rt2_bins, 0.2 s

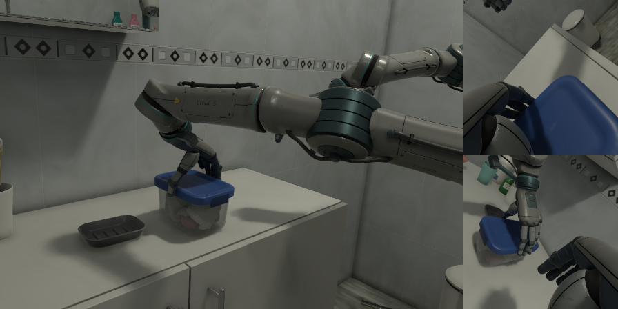R 523 107 994, 18 11 -98, 82 53 21, 70, tips 15 5 122, 21 90 123, 4 90 123, -13 91 120, -28 91 104. L 663 288 894, 16 -3 -99, 7 100 -2, 93, tips 15 19 118, 21 -112 114, 4 -111 120, -13 -113 116, -28 -102 98. Camera 107 865 1167, 60 -76 -24, -77 -63 6

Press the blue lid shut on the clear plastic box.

0 128 128 128 128 128 128 64 128 128 128 128 128 128 128 128 128 128 128 128 128 128 128 129 128 124 128 128 128 0 127 128 128 128 128 128 128 128 128 128 128 128 128 128 128
